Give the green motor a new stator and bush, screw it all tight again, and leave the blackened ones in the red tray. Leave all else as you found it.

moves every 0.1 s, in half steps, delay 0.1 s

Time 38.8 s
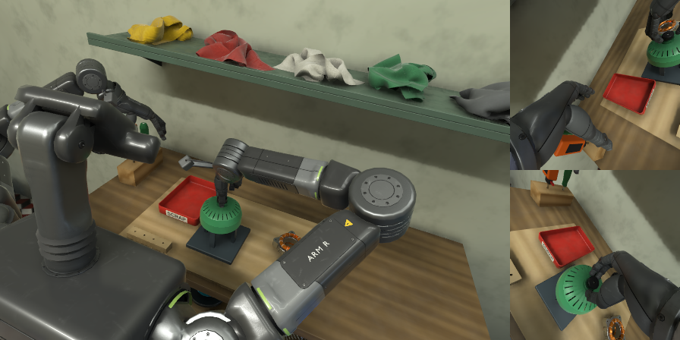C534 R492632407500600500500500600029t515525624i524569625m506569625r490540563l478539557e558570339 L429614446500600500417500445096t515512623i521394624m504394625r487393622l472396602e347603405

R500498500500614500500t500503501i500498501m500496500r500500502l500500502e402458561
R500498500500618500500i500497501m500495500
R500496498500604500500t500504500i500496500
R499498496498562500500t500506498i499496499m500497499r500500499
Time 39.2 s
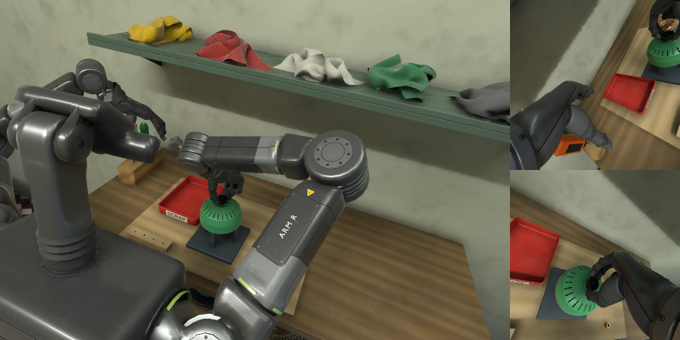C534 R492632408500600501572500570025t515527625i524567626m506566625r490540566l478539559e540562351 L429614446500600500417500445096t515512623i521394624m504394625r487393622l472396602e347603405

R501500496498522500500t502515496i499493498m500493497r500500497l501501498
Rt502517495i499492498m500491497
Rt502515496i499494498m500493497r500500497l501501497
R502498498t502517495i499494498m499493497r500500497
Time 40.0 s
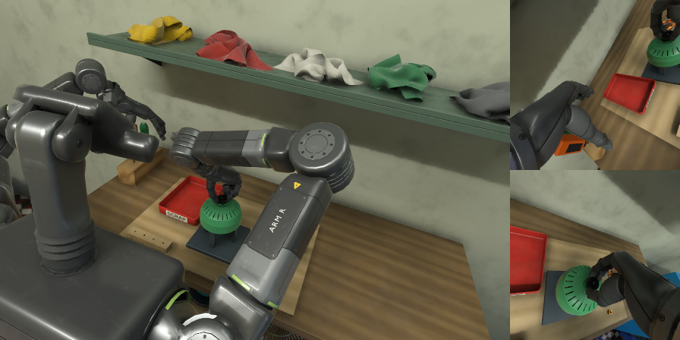C534 R492632408500600500574500567020t516529624i524564625m506565625r490540561l479540555e539562351 L428614446500600500417500445096t515512623i521394624m504394625r487393622l472396602e347603405

R501498496500388500500t499512497i499495498m500495498l500501498
R501498496500392502500t499513496i499493498m500494498r500501498l500501498e581554447
R501498496500398502500t499515496i499492498m500493498r500501498l500501498
R501498496500408502500t500517495i499491498m500492497
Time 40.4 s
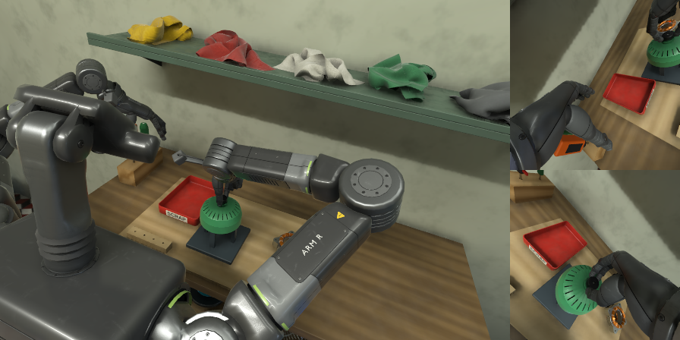C534 R492632407501600499502501600020t516529624i523565625m506565625r490541558l478541552e558571340 L429614446500600500417500445096t515512623i521394624m504394625r487393622l472396602e347603405

R502498498500412502500r500501499
R502498498500412502500t499515496i499492498m500493497r500502499
R504498497500412500500t499513497i499493498
R504498497500410500500t499510497i499495498m501495498
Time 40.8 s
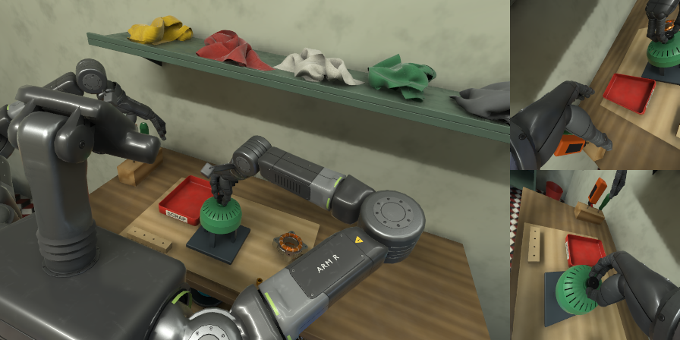C534 R492632407500600500441500581019t516530624i524564625m506565625r490542556l478542551e566583336 L429614446500600500417500445096t515512623i521394624m504394625r487393622l472396602e346603405

R502500498500402500500t498508498i499496499m501496499
R502500500502396500500t498506498i499497499m500497499
R502500500502390500500t499508498i499495499m500495499e455536570
R502500500500384500500
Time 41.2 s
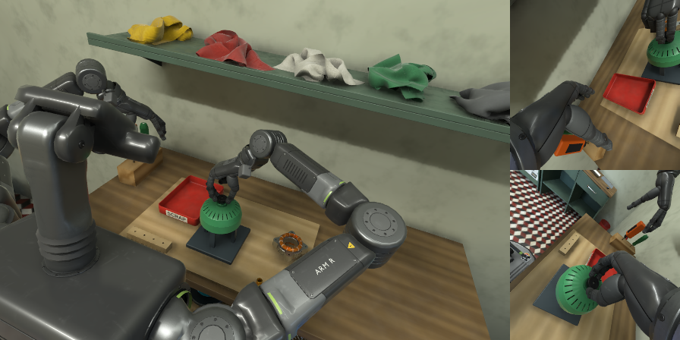C534 R493632407500600500403500526021t515529624i524565625m506565625r490543556l478542551e564595345 L429614446500600500417500445096t515512623i521394624m504394625r487393622l472396602e346603405

R502500498500382500500t499510497i499494498m500494498
R502500498500398500500t500508498i499496499m500495498e430508567
R502498498500476498500t500503500i500499500m500499500
R502498498500560498500t501500500i500501500m500501500e539488461
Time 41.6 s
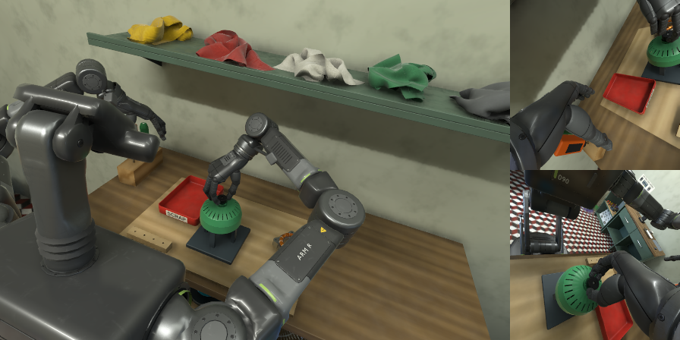C534 R493632408499600500414499449020t514529624i523564625m506565625r490543556l478542551e552599359 L429614446500600500417500445096t515512623i521394624m504394625r487393622l472396602e346603404

R503500495502606498500t500499500i500502500m500502500
R503500495502616500500t500498500i500502500m500503500
R499498496500616500500t500498500i500503500m500503500e552468426
R498498498500612500500t500498500e535442432
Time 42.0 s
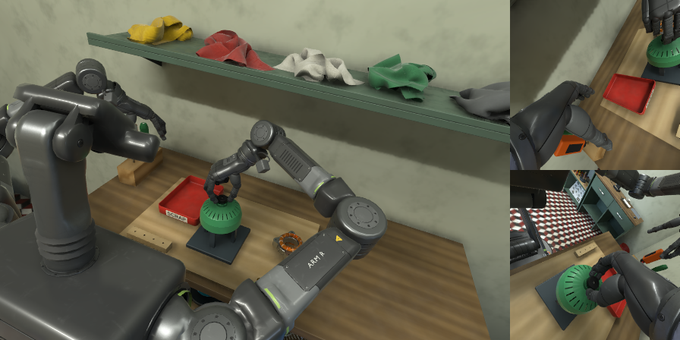C534 R493633407501600500400501505025t515527624i524567625m506568625r490543556l478542551e562597348 L429614446500600500417500445096t515512623i521394624m504394625r487393622l472396602e346603404

R498496498502602500500t500498500r500499501l500499501
R497496496502592502500r500499502e504434458
R499498496502586502500r500498506l501498505
R500498498500586500500r500499504l501499503
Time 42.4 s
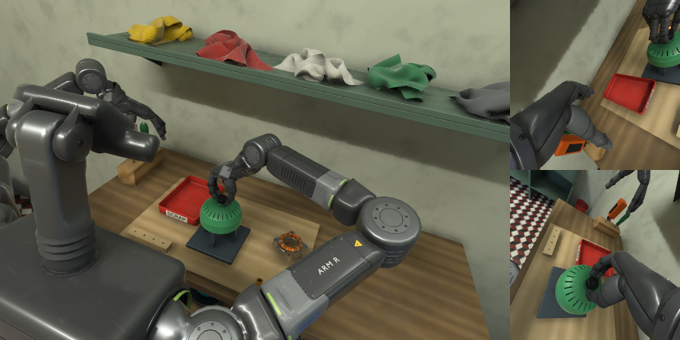C534 R493633407500600500435500576029t515525624i524569625m506569625r490542557l478541552e566581336 L429614446500600500417500445096t515512623i521394624m504394625r487393622l472396602e346603405

R498496498500586500500r500499507l501498503
R498498498500590500500r500499505l500499504
R498498500500598500500r500499503l500500504
R500498500500606500500r500500502
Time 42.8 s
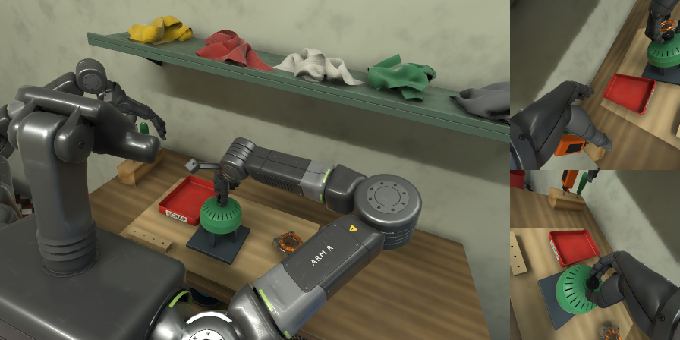C534 R492633407500600499492501600029t515525624i524569625m506569625r490540565l478539557e557570339 L429614446500600500417500445096t515512623i521394624m504394625r487393622l472396602e347603405

R500498500500612500500
R500498500500616500500t500504500i500496500m500495500e400456559
R500498500500616500500
R500498498500582498500t501502500i500499500m500499500
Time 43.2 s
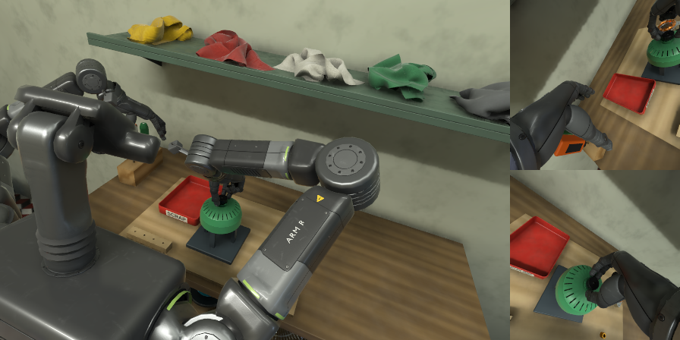C534 R492633408499600500558500581027t515526624i524568625m506568625r490540566l478539559e544563348 L429614446500600500417500445096t515512623i521394624m504394625r487393622l472396602e347603405

R499498496500498498500t501510497i499496499m500496498r500500498l501500499
R503498495498424500500t502519494i499492498m500491496r500500497l501500497e564514464
R505496493498390502500t501515496i499494498m500492497
R503494493500384502500r500500497l501500497e596542441
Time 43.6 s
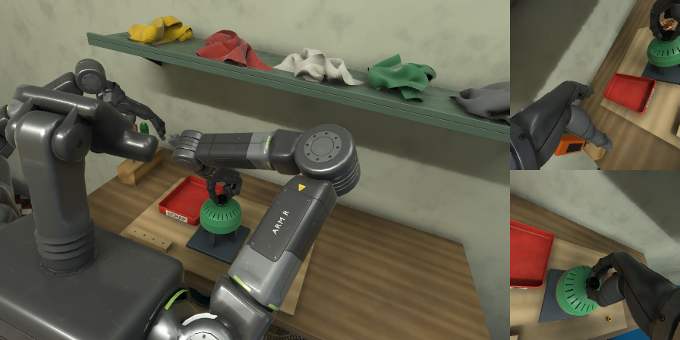C534 R492632408500600500565500576020t516530624i523564625m506566625r490540565l479539558e541562349 L428614446500600500417500445096t515512623i521394624m504394625r487393622l472396602e347603405

R501494496500388500500t500516495i499494498m499491497r500500497
R502492498502400500500t500518494i499492498m499490496l500500498
R502494498502440502500t500521493i499491498m500489496r500500497l500500498
Rt500521492i499491497m500488495l500500498
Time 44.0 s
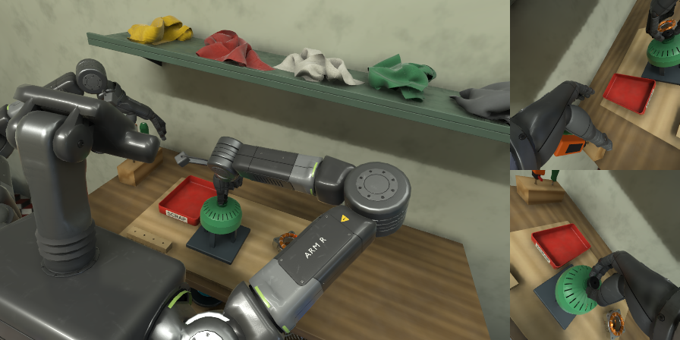C534 R492632407501600500493500600019t516531624i523564624m506566625r491540561l479539555e559572339 L429614446500600500417500445096t515512623i521394624m504394625r487393622l472396602e346603405

R500498500500496502500t500520493r499500497l500501498
Rt499512497i499496499m500493498l500501498
Rt498511497i499497499r500501498
R502498498t498510497i499498499m500494498l500501499
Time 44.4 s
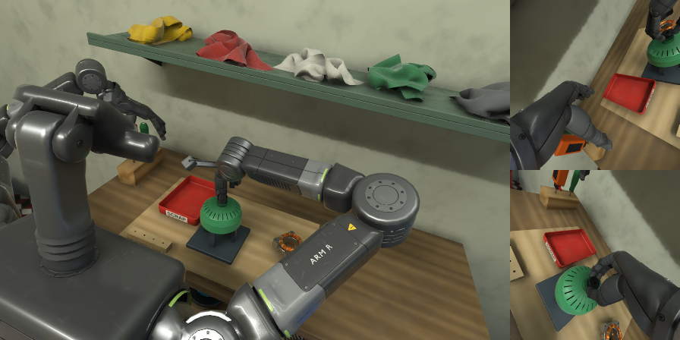C534 R492631408500600500483500599019t516531624i523563624m506566625r490540558l479540552e561574337 L428614446500600500417500445096t515512623i521394624m504394625r487393622l472396602e346603404

R499488496500502500500t498509497i500498499m500494498r500501499e495488497
R495474495500506500500r499501499
R474474485500512500500t499510497r499501499l500501500
R450488474500522500500t500513496i499496499m500492497r500502499
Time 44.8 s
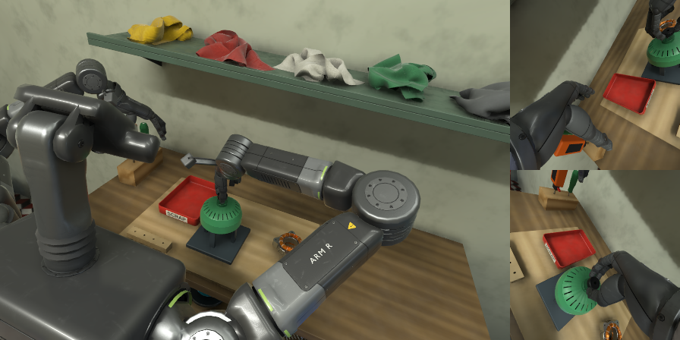C534 R492629407500600500485500599020t515530624i524564624m506567625r490541557l478541551e560572337 L429614446500600500417500445096t515512623i521394624m504394625r487393622l472396602e346603405

R424516460500534500500t501515496i499495499m500491497
R405542454500544500500i499494499m499490497e400454568
R404568450500548498500t501518494i499493498m499489495e378464582
R414588450500550500500t501519494i499492498m499488495e369488588
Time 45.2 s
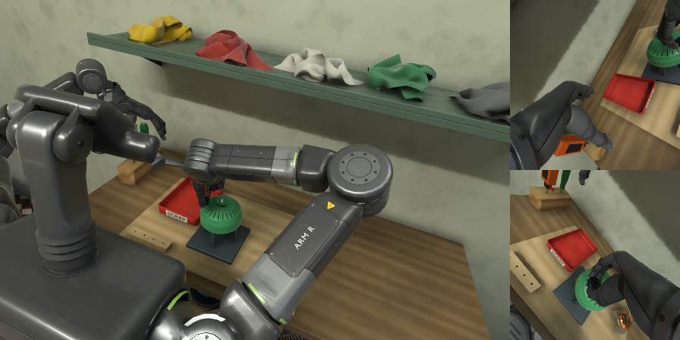C534 R478632400500600500507500600019t515531624i523564625m506567625r490543556l478542551e547564346 L429614446500600500417500445096t515512623i521394624m504394625r487393622l472396602e346603405

R439596451500552502500e378510580
R468598452500552502500m500489496
R502590453500550500500t500517495i499494498e439554560
R532580459500546500500t500515496m501491497e483570548
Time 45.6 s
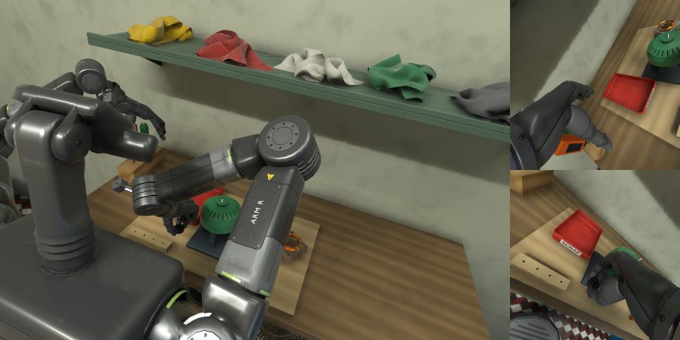C534 R464652391500600500543500590018t515531624i523563625m505566625r490543556l478542551e522564362 L428614446500600500417500445096t515512623i521394624m504394625r487393622l472396602e347603405

R542568467498538500500t499509497i500498499m501494498e505568536
R534552479500524500500t499508498e513562526
R518538490500512500500t499507498i500499500m500495498e512554520
R507534494500506500500t500508498m500494498e505536513
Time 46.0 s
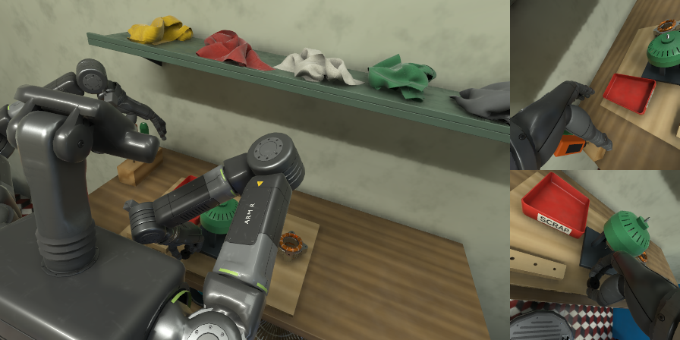C534 R471666384500600500565500576020t514530624i524563624m507566625r490543556l478542551e521578370 L429614446500600500417500445096t515512623i521394624m504394625r487393622l472396602e347603405

R502522498t500504499m500497499e496520509
R500510498t501500500i500500499m500499500e497508505
Rt500499500i500501500m500501500
Rt500498500i500502500m500502500
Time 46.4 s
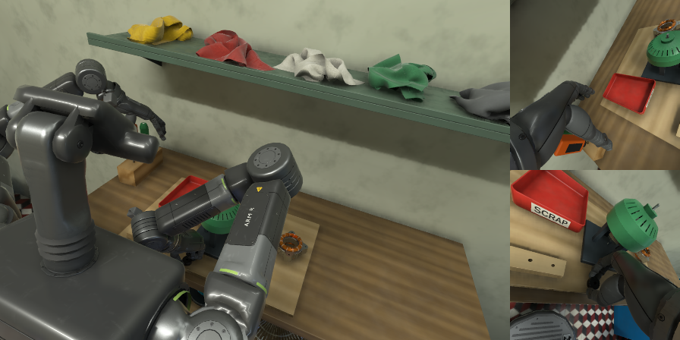C534 R471671384500600500567500574021t514529624i524564625m507567625r490543556l478542551e521584372 L428614446500600500417500445096t515512623i521394624m504394625r487393622l472396602e347603405

Rt500498500i500503500m500503500
Rt500496500i500503500m500504500
Rt500492500i500505500m500506500r500499502l500500502
Rt501491501i500504501r500498506l501498505
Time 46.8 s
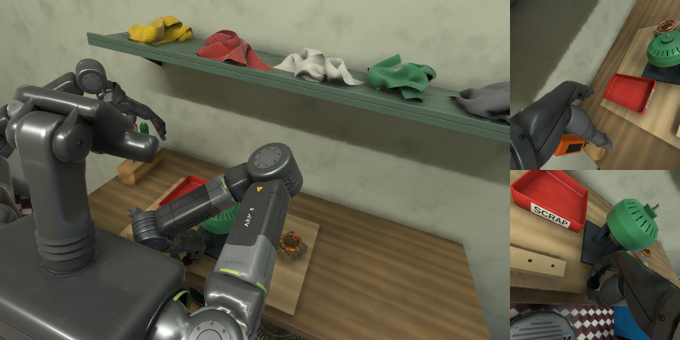C534 R471671384500600500567500574025t514528624i524567624m507569625r490543556l478542551e521583372 L429614446500600500417500445096t515512623i521394624m504394625r487393622l472396602e347603405

Rt501495501i500503501m500505501r500499504l501497504
Rt501499500i500504501r500497504l500498504
Rt500501500r500498504l500500503
Ri500505501
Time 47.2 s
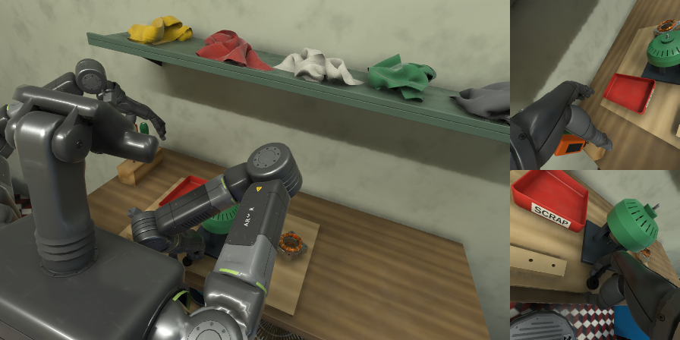C534 R471671384500600500567500574035t515521625i524569625m506573625r490541561l478539556e521583372 L428614446500600500417500445096t515512623i521394624m504394625r487393622l472396602e347603405

Rt500501500l501500502
Ri500505501r500501502
Ri500505501
R504496497i500505501l500500501
R504474497i500506501m500501501
R500452500t500497500i500508500m500503500
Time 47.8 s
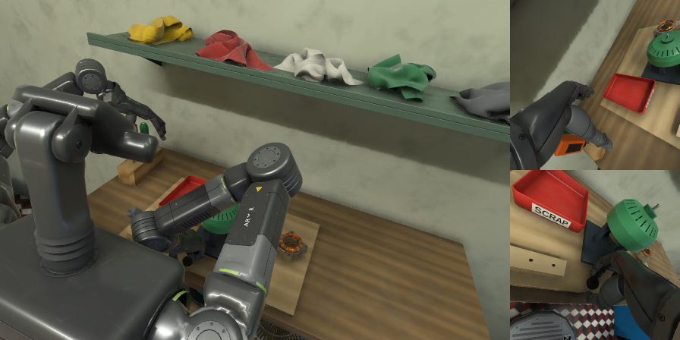C534 R471671384500600500567500575037t515522624i523572626m506575626r490540566l479539559e521583372 L429614446500600500417500445096t515512623i521394624m504394625r487393622l472396602e347603405

R491442504500494500500t500496500i500503499m500502499
R481444506500488500500t500496500i500500499m500501499
R467438519500478500500
R463426530500470502500i500499500e508460478
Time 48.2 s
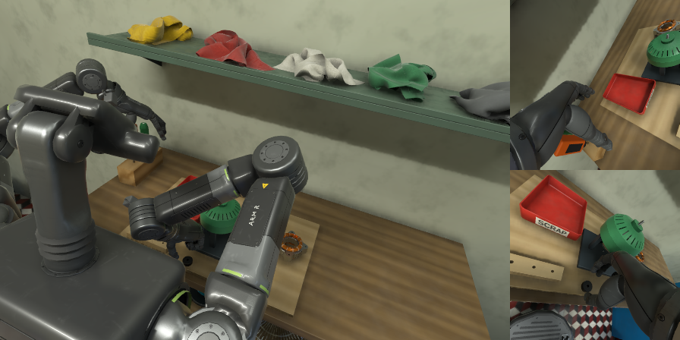C534 R469661385500600500564500577044t515518624i523578625m506577625r490540566l479540560e523577369 L429614446500600500417500445096t515512623i521394624m504394625r487393622l472396602e347603405

R483418536500466502500e530460467
R510410539500464500500e558464455
R541408543500462500500e586474441
R567410546500460502500
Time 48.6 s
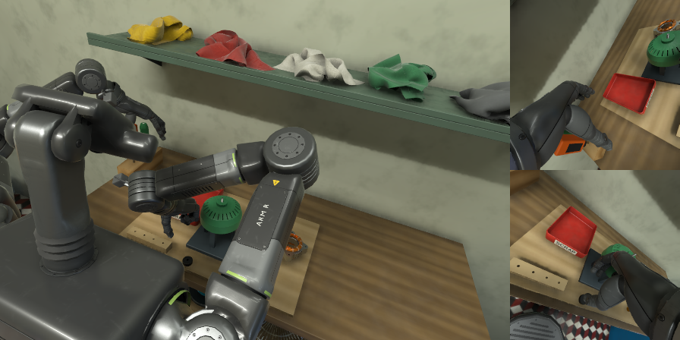C534 R467642393501600499541501591044t515517624i523577625m506577625r490540566l479540560e534568359 L428614446500600500417500445096t515512623i521394624m504394625r487393622l472396602e347603405

R585422546502460502500
R591440545502462500500
R586462541502468500500
R572484532502474500500
